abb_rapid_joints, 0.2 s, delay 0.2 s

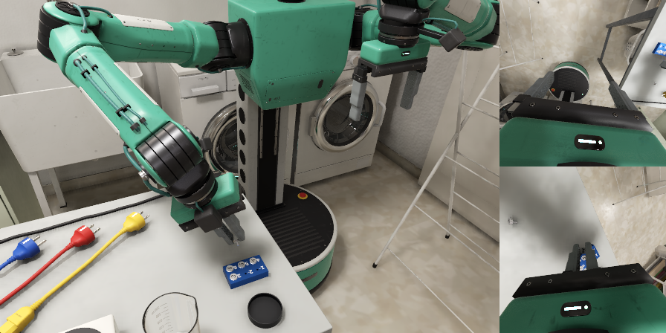R joints -54 119 41 90 132 -65 30, 603 -405 52, 4 43 -90, 33 85 42, 11. L joints 103 2 -75 75 -81 108 -104, 571 -91 227, 0 0 -100, 0 -100 0, 110. Torso joints 518. Camera 1022 -559 507, -75 33 -57, 40 92 0
T_ROB_R: MoveAbsJ [-53.9,119.0,41.2,90.1,132.5,-65.0,30.1], vmax, fine, tool0;
T_ROB_R: g_MoveTo 11.3;
T_ROB_L: MoveAbsJ [103.0,2.2,-75.4,74.7,-81.1,107.7,-104.4], vmax, fine, tool0;
T_ROB_L: g_MoveTo 110.0;
Set_torso [517.6];

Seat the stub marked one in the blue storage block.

T_ROB_R: MoveAbsJ [-54.7,118.1,40.2,88.3,140.9,-60.9,46.4], vmax, fine, tool0;
T_ROB_R: g_MoveTo 0.3;
